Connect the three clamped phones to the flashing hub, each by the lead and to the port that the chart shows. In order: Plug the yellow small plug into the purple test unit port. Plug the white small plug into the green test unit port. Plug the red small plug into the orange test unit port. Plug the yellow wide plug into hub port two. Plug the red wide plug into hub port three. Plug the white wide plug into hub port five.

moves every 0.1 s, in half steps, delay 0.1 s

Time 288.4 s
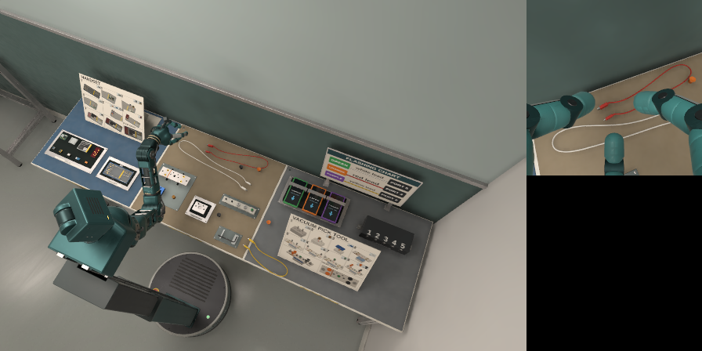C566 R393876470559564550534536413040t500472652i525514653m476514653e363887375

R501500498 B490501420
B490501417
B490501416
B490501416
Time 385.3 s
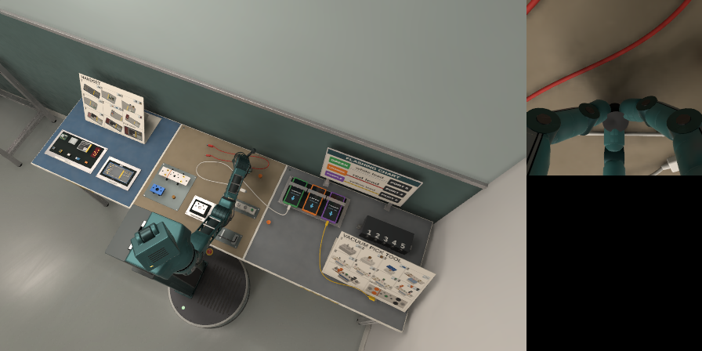C566 R457957456500600501523501403010t500487652i512507652m489506652e435920382

R499508497
hold
hold
hold
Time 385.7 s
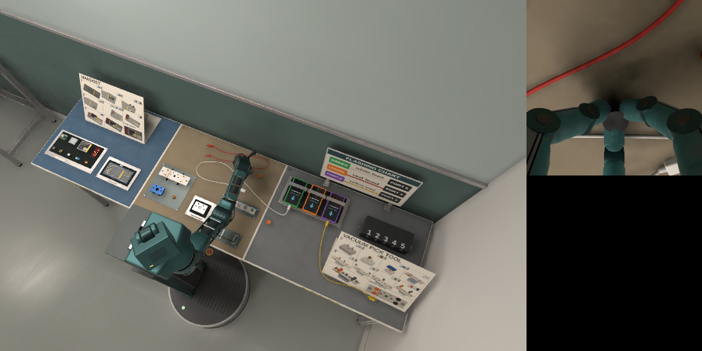C566 R457958455500600500523500403010t500487652i512507652m489506652e435921381

Rt500504498i494496497m506497497
Rt500502499i498499499m502499499
Rt500499500i501500500m499500500
Rt500499500i501501500
Rt500498500i501501500m499501500
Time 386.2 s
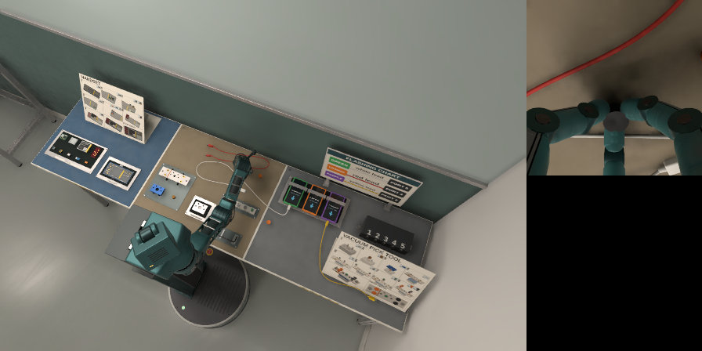C566 R457958455500600500523500403013t500486652i514508653m488507653e435921381

Rt500498500i502501500m498501500
Rt500494500i505503500m494503500
Rt500489500i509505500m490506500
Rt500488500i510506500m489506500
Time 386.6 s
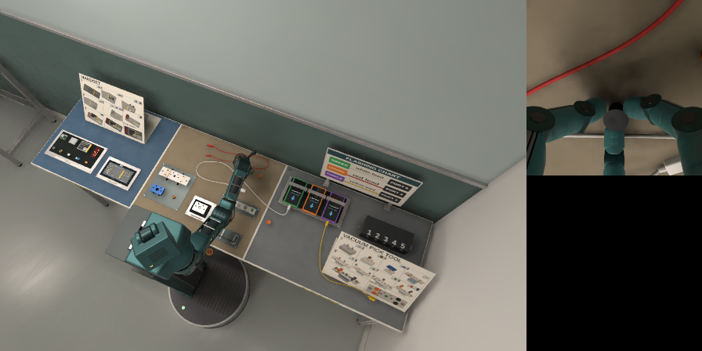C566 R457958455500600500523500403020t500482652i517510653m484509653e435921381

Ri507504500
hold
hold
hold
hold
